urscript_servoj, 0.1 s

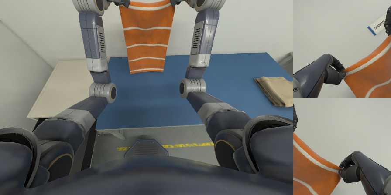R joints 2 65 0 77 16 -61 -10, 734 -164 722, 70 15 -70, 68 14 71, 0, tips 16 46 121, 20 59 126, 3 53 124, -12 50 122, -28 51 109. L joints -8 65 0 78 5 -60 -3, 728 88 724, 70 -15 -70, -68 15 -72, 0, tips 18 -47 121, 19 -61 126, 4 -55 125, -12 -50 122, -28 -52 109. Torso joints 648. Base. Head -3 60. Camera 102 -4 904, 49 -2 -87, -5 -100 0
servoj([0.0354, 1.1396, 0.0013, 1.3522, 0.2775, -1.0666, -0.1688]) # right
rq_move(255) # right
set_thumb([0.016, 0.046, 0.121]) # right
set_index([0.020, 0.059, 0.126]) # right
set_middle([0.003, 0.053, 0.124]) # right
set_ring([-0.012, 0.050, 0.122]) # right
set_little([-0.028, 0.051, 0.109]) # right
servoj([-0.1393, 1.1400, 0.0006, 1.3572, 0.0841, -1.0516, -0.0547]) # left
rq_move(255) # left
set_thumb([0.018, -0.047, 0.121]) # left
set_index([0.019, -0.061, 0.126]) # left
set_middle([0.004, -0.055, 0.125]) # left
set_ring([-0.012, -0.050, 0.122]) # left
set_little([-0.028, -0.052, 0.109]) # left
set_torso([0.648])
set_base([0.000, 0.000, 0.0000])
set_head([-0.0506, 1.0512])

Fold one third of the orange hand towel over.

servoj([0.0384, 1.0641, 0.0004, 1.4378, 0.2781, -1.0817, -0.1682]) # right
set_thumb([0.020, 0.073, 0.105]) # right
set_index([0.020, 0.034, 0.115]) # right
set_middle([0.004, 0.046, 0.120]) # right
set_ring([-0.012, 0.049, 0.122]) # right
servoj([-0.1438, 1.0650, -0.0015, 1.4418, 0.0778, -1.0657, -0.0483]) # left
set_thumb([0.020, -0.073, 0.106]) # left
set_index([0.020, -0.035, 0.115]) # left
set_middle([0.005, -0.046, 0.120]) # left
set_base([0.000, 0.000, 0.0001])
